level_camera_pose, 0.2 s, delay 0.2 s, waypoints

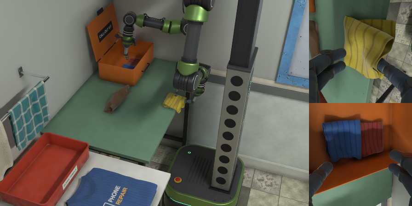R -139 1214 2132, 7 89 44, 31 -44 84, 89, tips 0 -54 146, 12 53 146, -12 53 147. L 165 1351 1834, -67 70 24, 66 71 -24, 45, tips 0 32 146, 12 -31 147, -12 -31 147. Base. Camera 1401, 1 60 80, 100 -1 0
R465804783507589544531456584089t500500500i500500500m500500500 L541838709433570524566571476045t500500500i500500500m500500500 B500500500

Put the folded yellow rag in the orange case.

R465804783508590543532456584090t500499500 L544837708434571524567570476058t500507500i500493500m500493500
